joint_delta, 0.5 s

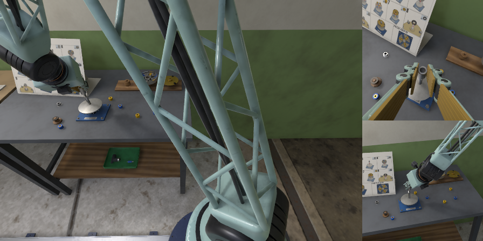R joints -23 24 124 -98 26 -51, 799 174 166, 66 -18 -73, -27 -96 0, 22. Torso joints 28. Base. Camera 45 164 607, 55 -40 -74, -59 -81 0

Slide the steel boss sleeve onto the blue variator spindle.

R499518510443506564488 B500500500
